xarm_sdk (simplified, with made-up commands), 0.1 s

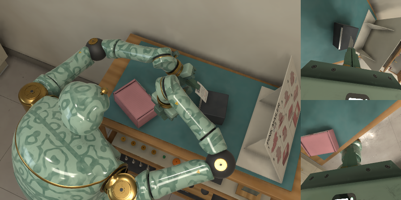R 422 -135 213, 0 0 -100, -10 -99 0, 0. L 621 -126 187, 36 -61 -70, 35 -61 71, 0. Base. Camera -37 -482 1358, 36 33 -87, 69 -72 1
right.set_servo_cartesian([421.6, -135.2, 213.1, -179.9, 0.2, -5.8])
right.set_gripper_position(0)
left.set_servo_cartesian([620.7, -126.2, 186.7, 134.7, -0.6, 30.2])
left.set_gripper_position(2)
base.move(0.0, 0.0, 0.0)

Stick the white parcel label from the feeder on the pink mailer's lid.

right.set_servo_cartesian([421.3, -135.1, 213.4, -179.9, 0.1, -5.8])
left.set_servo_cartesian([618.6, -122.7, 201.5, 138.4, -3.4, 24.6])
left.set_gripper_position(0)
